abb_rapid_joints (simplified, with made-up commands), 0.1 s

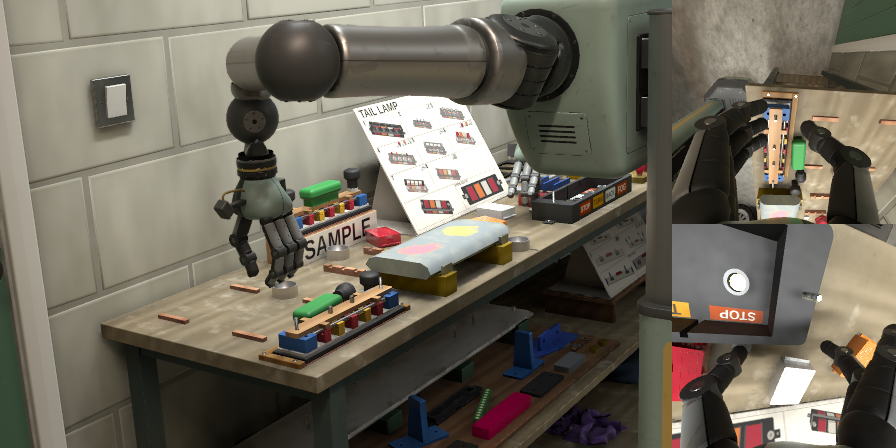R joints 97 67 -127 60 -69 32 -20, 459 -594 43, -6 25 -97, -24 94 26, 86, tips 0 -53 145, 23 103 129, 0 51 147, -23 101 131. L joints 118 77 -119 122 -84 5 -47, 407 398 157, 1 -2 -100, 100 -1 1, 38, tips 0 29 145, 23 -27 147, 0 -27 147, -23 -26 146. Torso joints 789. Base. Camera -564 1456 585, 60 -76 -25, -80 -60 -6
T_ROB_R: MoveAbsJ [96.6,66.6,-127.3,59.5,-68.5,31.6,-20.2], v10, fine, tool0;
T_ROB_R: g_MoveTo 85.9;
T_ROB_R: Set_thumb [0.0,-53.0,144.9];
T_ROB_R: Set_index [23.0,103.1,128.7];
T_ROB_R: Set_middle [0.0,50.6,146.7];
T_ROB_R: Set_ring [-23.0,100.6,131.0];
T_ROB_L: MoveAbsJ [117.8,76.7,-119.1,121.6,-84.0,4.6,-47.3], v10, fine, tool0;
T_ROB_L: g_MoveTo 37.9;
T_ROB_L: Set_thumb [0.0,28.8,145.0];
T_ROB_L: Set_index [23.0,-27.1,147.0];
T_ROB_L: Set_middle [0.0,-26.7,147.1];
T_ROB_L: Set_ring [-23.0,-26.4,146.2];
Set_torso [789.0];
Set_base [0.0,0.0,0.0];

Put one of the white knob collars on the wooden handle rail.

T_ROB_R: MoveAbsJ [96.2,66.5,-127.3,59.2,-68.2,31.8,-20.2], v20, fine, tool0;
T_ROB_R: g_MoveTo 86.1;
T_ROB_R: Set_thumb [0.0,-52.9,144.6];
T_ROB_R: Set_index [23.0,103.2,129.0];
T_ROB_R: Set_middle [0.0,50.5,146.7];
T_ROB_R: Set_ring [-23.0,102.9,128.8];
T_ROB_L: g_MoveTo 37.6;
T_ROB_L: Set_thumb [0.0,28.7,145.0];
T_ROB_L: Set_index [23.0,-27.9,146.9];
T_ROB_L: Set_middle [0.0,-26.5,147.1];
T_ROB_L: Set_ring [-23.0,-26.5,146.1];
Set_base [0.0,0.1,0.0];
